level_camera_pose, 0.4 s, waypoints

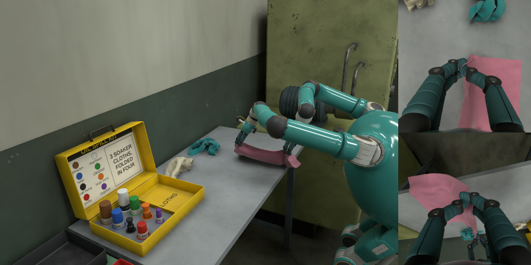R 397 676 1387, -26 95 19, -67 -3 -74, 0, tips 0 1 143, 12 -2 145, -12 5 147. L 175 672 1524, -40 87 27, 53 -2 85, 0, tips 0 -2 142, 12 -4 148, -12 -4 148. Base. Camera 1643, -2 37 93, 100 6 0
R599669597474595519433497426000t500500500i500500500m500500500 L544668631460587527553498585000t500500500i500500500m500500500 B500500500

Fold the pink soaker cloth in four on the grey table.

R599670595474595516433494426000t500527480i500479487m500475484 L543669630460587527553499585000t500475481i500529482m500527483 B501500500
